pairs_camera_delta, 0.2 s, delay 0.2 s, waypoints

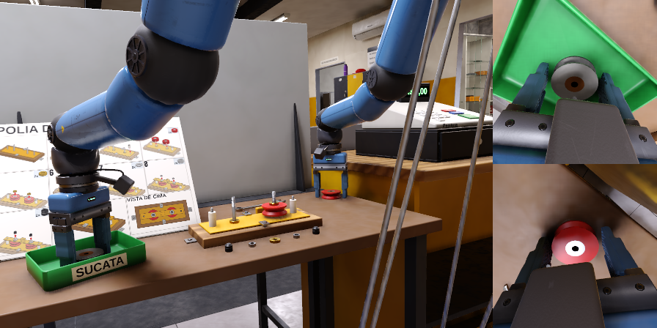R 259 90 1106, 5 99 12, 93 -1 -37, 70. L -286 168 649, 5 99 11, 37 -12 92, 70. Base. Camera 245, -5 -99 -12

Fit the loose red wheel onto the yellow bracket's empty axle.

R: position x=+0 y=+0 z=+0 rotation rx=+0.2 ry=-0.6 rz=-0.1 grip=-40 | L: position x=+0 y=+0 z=+0 rotation rx=+0.1 ry=+0.0 rz=+0.1 | base forward=+0 left=+0 turn_left=+0.0
